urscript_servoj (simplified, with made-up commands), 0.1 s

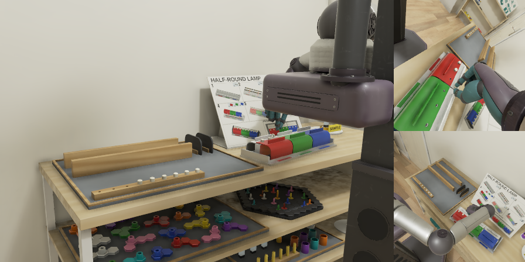R joints 74 85 64 77 -41 71 -115, 466 -232 101, 10 -2 -99, -15 99 -3, 0, tips 15 35 123, 17 54 126, 6 44 71, -10 41 62, -22 40 56. Torso joints 771. Base. Camera -451 721 369, 82 -53 -22, -55 -84 1
servoj([1.2944, 1.4919, 1.1226, 1.3471, -0.7210, 1.2467, -2.0040])
rq_move(255)
set_thumb([0.015, 0.035, 0.123])
set_index([0.017, 0.054, 0.126])
set_middle([0.006, 0.044, 0.071])
set_ring([-0.010, 0.041, 0.062])
set_little([-0.022, 0.040, 0.056])
set_torso([0.771])
set_base([0.000, 0.000, 0.0000])

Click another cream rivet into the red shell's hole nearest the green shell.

servoj([1.2216, 1.4785, 1.0689, 1.2623, -0.6491, 1.2813, -1.7781])
rq_move(223)
set_thumb([0.015, 0.028, 0.123])
set_index([0.015, 0.066, 0.125])
set_middle([0.006, 0.044, 0.075])
set_ring([-0.010, 0.041, 0.063])
set_little([-0.022, 0.040, 0.058])
